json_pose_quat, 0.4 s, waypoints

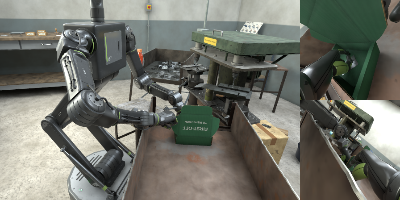R 411 -12 723, 28 45 -85, 45 72 53, 0, tips 16 36 124, 16 56 125, 6 43 74, -10 40 66, -21 39 59. L 493 95 615, 8 -3 -100, -90 42 -9, 0, tips 33 -78 94, 29 -110 121, 5 -40 64, -9 -38 59, -21 -37 54. Base. Camera 598 -857 1253, -31 86 -41, 94 34 2
{"right": {"position": [0.411, -0.012, 0.723], "rotation": [0.076, 0.266, 0.924, 0.264], "gripper": 0.000, "thumb": [0.016, 0.036, 0.124], "index": [0.016, 0.056, 0.125], "middle": [0.006, 0.043, 0.074], "ring": [-0.010, 0.040, 0.066], "little": [-0.021, 0.039, 0.059]}, "left": {"position": [0.493, 0.095, 0.615], "rotation": [0.026, -0.539, 0.841, -0.038], "gripper": 0.000, "thumb": [0.033, -0.078, 0.094], "index": [0.029, -0.110, 0.121], "middle": [0.005, -0.040, 0.064], "ring": [-0.009, -0.038, 0.059], "little": [-0.021, -0.037, 0.054]}, "base": [0.000, 0.000, 0.000]}

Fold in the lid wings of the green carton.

{"right": {"position": [0.407, 0.016, 0.720], "rotation": [0.073, 0.265, 0.924, 0.265], "gripper": 0.001, "thumb": [0.015, 0.036, 0.124], "index": [0.016, 0.058, 0.126], "little": [-0.022, 0.039, 0.060]}, "left": {"position": [0.491, 0.096, 0.608], "rotation": [0.020, -0.538, 0.842, -0.025], "thumb": [0.033, -0.078, 0.095], "index": [0.029, -0.105, 0.123], "middle": [0.005, -0.039, 0.064], "ring": [-0.009, -0.038, 0.058], "little": [-0.022, -0.037, 0.055]}, "base": [0.000, 0.000, 0.001]}
